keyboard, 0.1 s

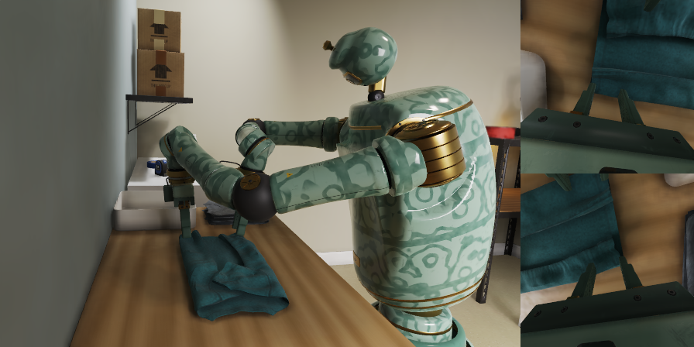R -41 298 950, -18 98 -5, -24 1 97, 42. L -169 299 916, 9 100 1, 23 -1 -97, 42. Base. Camera 337, 1 16 99, 100 -5 0

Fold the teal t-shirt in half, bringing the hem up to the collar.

R> f1
